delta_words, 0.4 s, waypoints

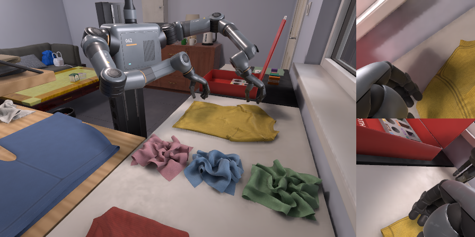R 110 383 989, 0 100 0, 98 0 21, 29, tips 17 24 123, 26 69 124, 6 69 124, -15 69 121. L 391 388 936, -1 100 0, -96 -1 27, 31, tips 16 -23 124, 26 -70 125, 6 -70 125, -15 -71 121. Base. Camera 1199, 0 47 88, 100 0 0

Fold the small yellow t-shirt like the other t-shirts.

R left 3 down 27 away 10 tipaway 0 open 1t500500500i500500500r500499500 L right 1 down 25 near 1 tipaway 0 open 1t500500500i500500500m500500500r500500500 B500500500
